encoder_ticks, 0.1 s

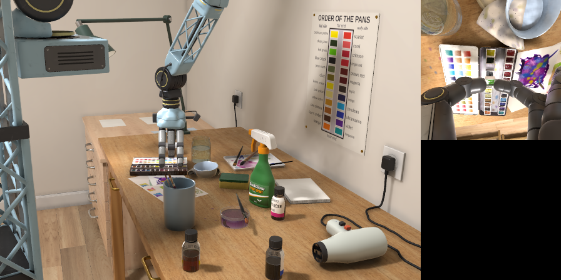R joints 10 72 37 119 80 -35 45, 516 202 60, 0 0 -100, -49 -87 0, 11, tips 0 -20 158, 30 118 163, 0 15 161, -30 115 164. Torso joints 698. Base. Camera -241 -1180 566, 53 80 -27, 83 -55 1
2166,2870,2467,3403,2953,1645,2557,11,0,-20,158,30,118,163,0,15,161,-30,115,164,698,0,0,2048

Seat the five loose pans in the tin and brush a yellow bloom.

2163,2875,2466,3402,2946,1646,2563,0,0,-18,157,30,119,162,0,12,159,-30,115,165,698,0,0,2048
